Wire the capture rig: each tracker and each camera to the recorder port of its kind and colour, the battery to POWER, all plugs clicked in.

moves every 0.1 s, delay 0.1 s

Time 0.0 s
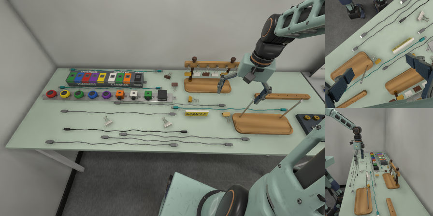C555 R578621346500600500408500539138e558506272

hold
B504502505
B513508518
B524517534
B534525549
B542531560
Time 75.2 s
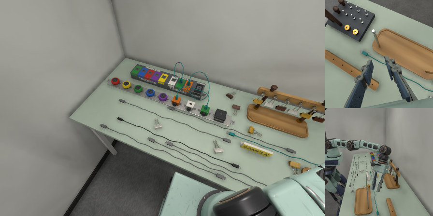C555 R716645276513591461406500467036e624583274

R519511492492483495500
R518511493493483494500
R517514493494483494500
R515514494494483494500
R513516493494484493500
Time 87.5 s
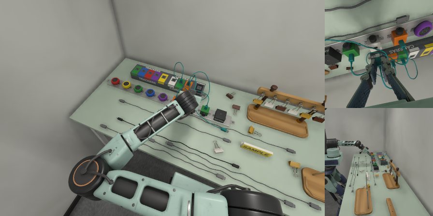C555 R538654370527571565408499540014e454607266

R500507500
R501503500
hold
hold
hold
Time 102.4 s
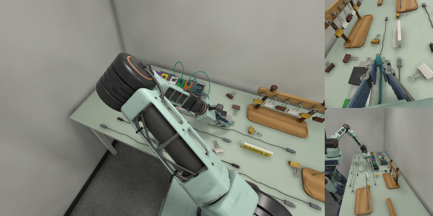C555 R578663339578562495489506401014e480555301

R494459513502514511500
R490460517503515512500
R489463519503515512500
R486465521503515511500
R484468522504515511500
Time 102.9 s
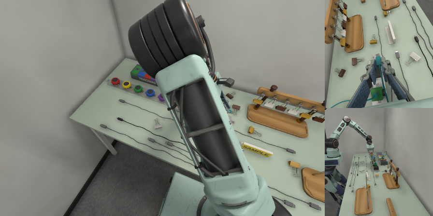C555 R573640348558579480461505408014e500532300

R483472524505515511500
R482474526506515511500
R480478526506514511500e514500506
R479480526507514510500
R479483527508515510500
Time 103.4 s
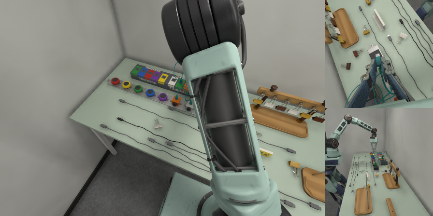C555 R565626360537590475439504421014e512527301

R479486527508515510500
R478488527509515509500
R478491526509514508500
R477493526510514508500
R478495526510515508500
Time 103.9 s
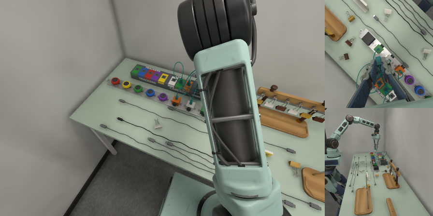C555 R552618376514598484418503443014e517528305

R477497526511515507500
R477500526511515506500e495501499
R477503526512515505500
R477505525512514504500
R477507524512514504500
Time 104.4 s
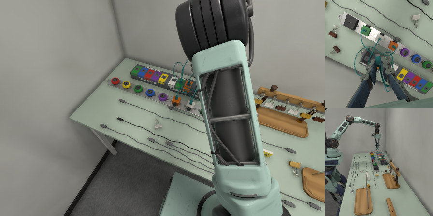C555 R541618389501600501406502467014e517529305

R477509524513515504500
R478512523513515503500
R479515523513514502500
R479518522513514501500
R480521521512514500500e475511497
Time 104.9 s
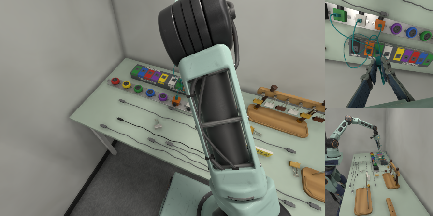C555 R528624403499596526400500496014e510530303

R482524520512515499500
R484527519513515498500
R486530517513514498500
R488532515513514497500
R491534514512514497500
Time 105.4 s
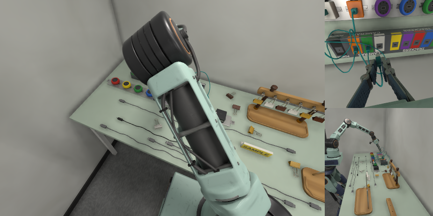C555 R520637413510589545402500521014e496539303

R494532511510512497500
R497529508507508497500
R499522506504505498500
R500514504
R500507502
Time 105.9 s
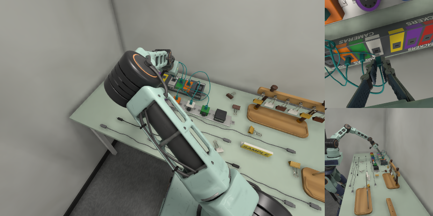C555 R517653419524580555408501540014e483556304

R500503500500500500500
hold
hold
hold
R501501501
R502503501501500500500
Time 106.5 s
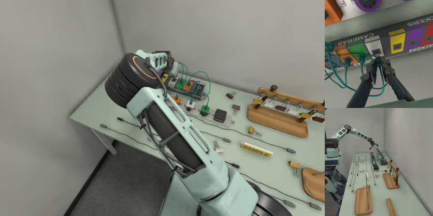C555 R517654419524580555408500540014e482558304

R502506500
R502506500501501499500
R501506500
R500506500500500500500
R500505499
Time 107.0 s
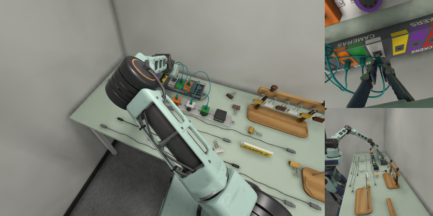C555 R517657419526579556409501541014e482560305

R500504499
hold
R500503499
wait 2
R500504499
R500507498
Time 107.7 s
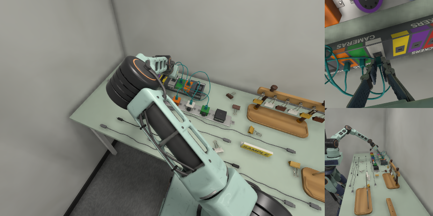C555 R517658419525579556409500540014e482560305

R500511498498500500500
R500514497
R500517496496500501500
R501521495495501501500e501511505
R501520495494501501500e500511504
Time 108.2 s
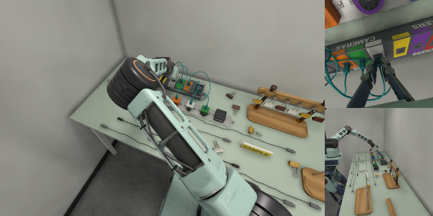C555 R517660420525578557408500540014e482561307

hold
R500514495496500501500
R500509497498500500500
R500505498
R500502499499500500500
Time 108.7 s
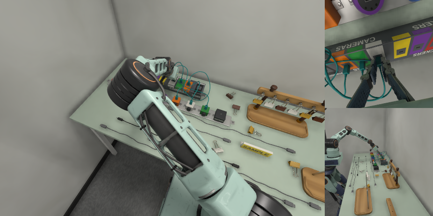C555 R517661420525579556409501540014e482562306

R500501499
hold
hold
R500500500500500500500
R501499500500500500515
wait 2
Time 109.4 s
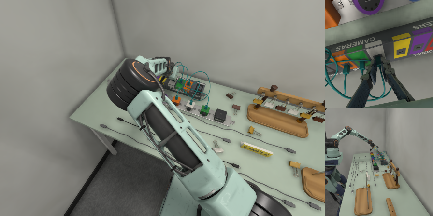C555 R517661420525579556409501540014e482562306

hold
hold
R499497499
R498494497
R496487493
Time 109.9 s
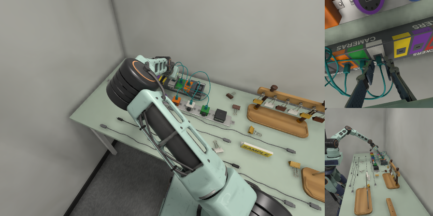C555 R517660419525579556409501540029e482561305

R496480489
R497473486500499500500
R501469485498498500503
R512472482495495501500
R525476479492492503503
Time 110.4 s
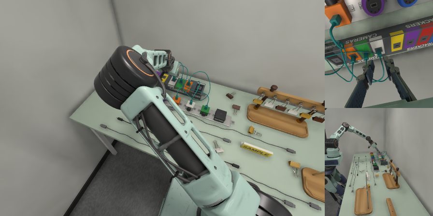C555 R517647413524580555407501538032e481550299

R537481474491489503500e549452501
R541485471490488503500
R542490470489487503500
R543492471489487502503
R544493470488488501500
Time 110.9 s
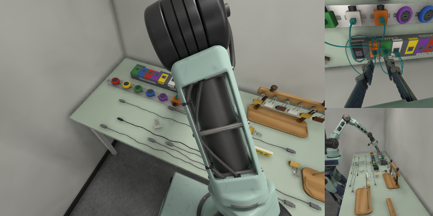C555 R537638397508589544402501517034e506527298

R543494470488488501500
R543496470489488501500e530492501
R546497469488487500503
R544498470488487499500
R544498470488487499500
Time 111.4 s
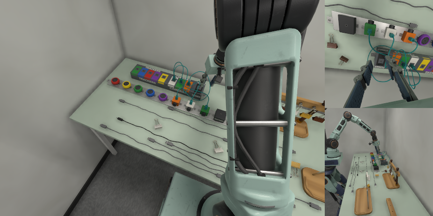C555 R558636382500596527400501496039e526520297

R544499470489487498500
R546500469489487497500e517505508
R544501470488488497500
R545502469488487496504
R545503469489487495500
